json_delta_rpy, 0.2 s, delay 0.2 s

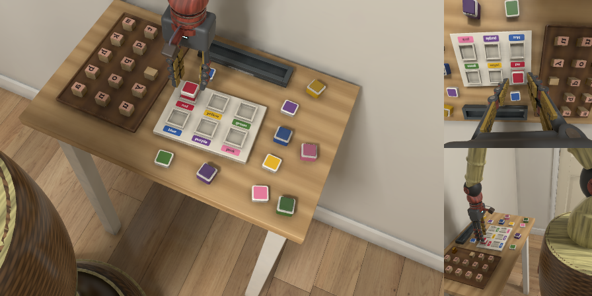R 553 -190 71, 0 0 -100, -2 100 0, 44. Base. Camera -11 -442 849, 48 14 -87, 35 -94 4

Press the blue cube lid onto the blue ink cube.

{"arm": {"position": {"x": 27.8, "y": -3.7, "z": -11.7}, "rotation": {"roll": 0.0, "pitch": -0.1, "yaw": 0.7}}}
